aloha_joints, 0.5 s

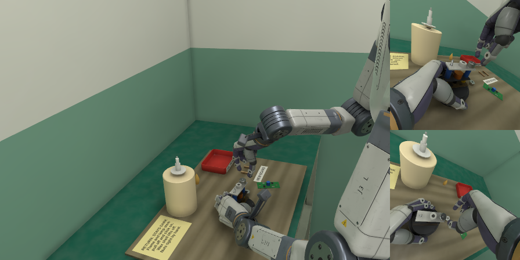R joints 10 16 -47 110 -18 -95 75, 443 -108 128, 1 0 -100, 86 -51 1, 19, tips 15 23 124, 15 70 126, 6 44 74, -10 40 66, -22 39 59. L joints 12 19 -57 68 -11 15 92, 440 -59 36, -2 -87 -50, -97 14 -20, 88, tips 15 8 124, 21 -93 126, 4 -99 125, -12 -102 121, -28 -93 108. Torso joints 868. Base. Camera 181 748 696, 40 -81 -43, -91 -42 -6
[0.212, 0.324, -0.997, 1.186, -0.196, 0.267, 1.609, 0.92, 0.015, 0.008, 0.124, 0.021, -0.093, 0.126, 0.004, -0.099, 0.125, -0.012, -0.102, 0.121, -0.028, -0.093, 0.108, 0.168, 0.288, -0.814, 1.913, -0.318, -1.666, 1.310, 0.19, 0.015, 0.023, 0.124, 0.015, 0.070, 0.126, 0.006, 0.044, 0.074, -0.010, 0.040, 0.066, -0.022, 0.039, 0.059, 0.868, 0.000, 0.000, 0.000]

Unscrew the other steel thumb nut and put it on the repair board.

[0.213, 0.324, -0.999, 1.187, -0.195, 0.265, 1.612, 0.76, 0.014, 0.003, 0.125, 0.021, -0.092, 0.126, 0.003, -0.097, 0.125, -0.012, -0.102, 0.122, -0.028, -0.093, 0.108, 0.181, 0.099, -0.788, 1.792, -0.475, -1.853, 1.487, 0.19, 0.015, 0.024, 0.124, 0.015, 0.070, 0.126, 0.006, 0.044, 0.075, -0.010, 0.040, 0.065, -0.021, 0.039, 0.059, 0.868, 0.000, 0.000, 0.000]
